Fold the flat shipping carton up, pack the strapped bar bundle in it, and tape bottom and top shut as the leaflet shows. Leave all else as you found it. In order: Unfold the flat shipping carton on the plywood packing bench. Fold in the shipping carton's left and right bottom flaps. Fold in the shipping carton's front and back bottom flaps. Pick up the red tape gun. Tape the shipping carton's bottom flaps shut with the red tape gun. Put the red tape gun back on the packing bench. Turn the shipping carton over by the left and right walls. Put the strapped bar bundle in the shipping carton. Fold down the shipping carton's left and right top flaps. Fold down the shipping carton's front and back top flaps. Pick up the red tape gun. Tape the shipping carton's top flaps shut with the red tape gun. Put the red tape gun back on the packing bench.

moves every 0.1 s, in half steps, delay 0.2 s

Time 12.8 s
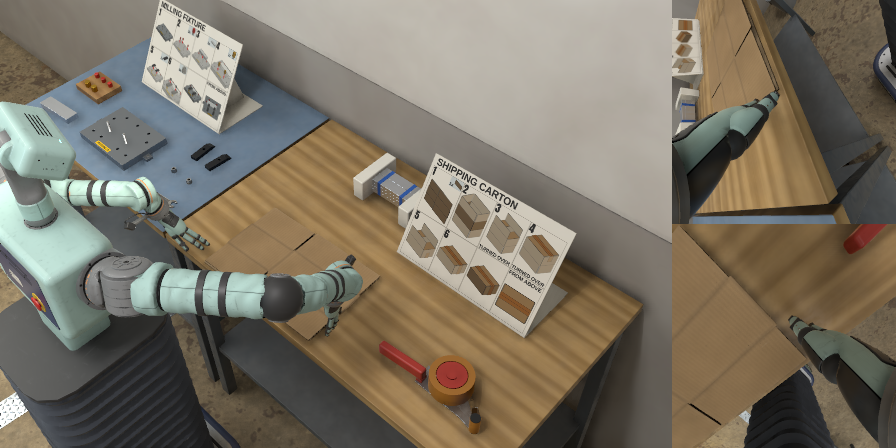C547 R466888545433547558528588461025t546587563i522620581m503629586e457798481 L369904619485592536409473532025t546413563i522380581m503371586e284859624

R505514520477500521500 L498510498
R503514520477500519500 L498514498
R501512518479500517500 L498514498
R498506512488500512500 L498508498
Lm501500500
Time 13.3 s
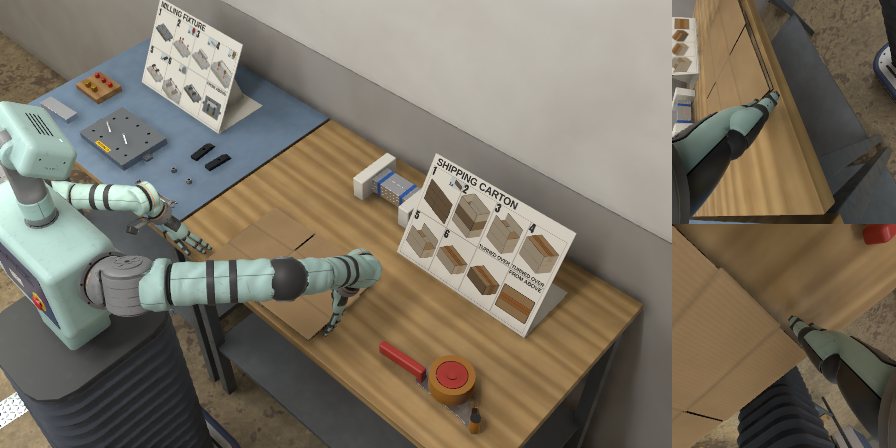C547 R468892550424543548510581442025t546587563i522620581m503629586e457808500 L370908618485592536409472532025t546413563i522380581m503371586e284861622

Li500501501
hold
hold
Li501500501
R498500504 Lm502500500
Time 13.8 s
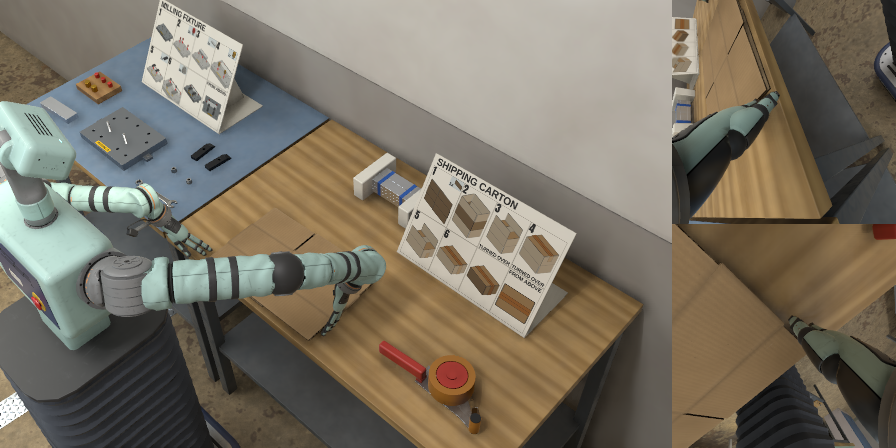C547 R468893552421542546506578438025t546587563i522620581m503629586e455812506 L370909618485592536409473532025t546413563i522380581m503371585e284861622

R496506510
R489508516 Li500501501
R481504519 Li500503503m502501500
R477500521 Li500502502
R475498521 Li501501500m502501501
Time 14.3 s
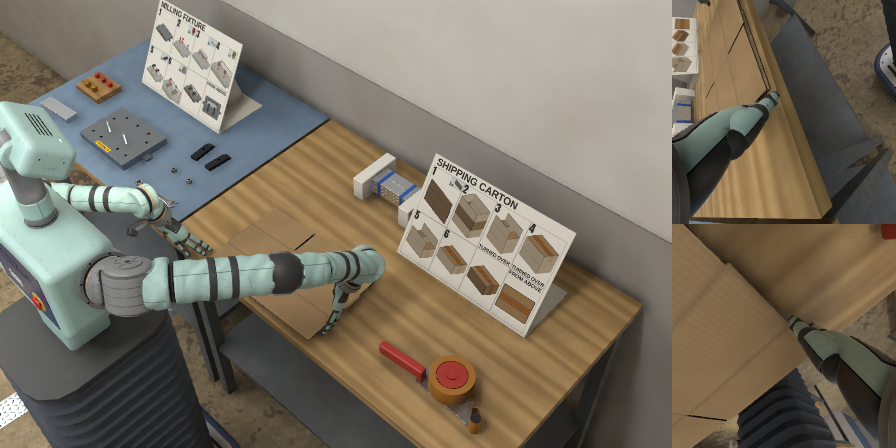C547 R468894554421542546506578438025t546587563i522620581m503629586e455814508 L370909618485592536409473532025t546413563i522379582m503370585e284861622

R473496521 Li501499499
R475496519i500499501 Lm502500500
R479496517i500499502m501497503 Lm502501501
Li501499498
R488498508i500496506 Li501499499m502499499
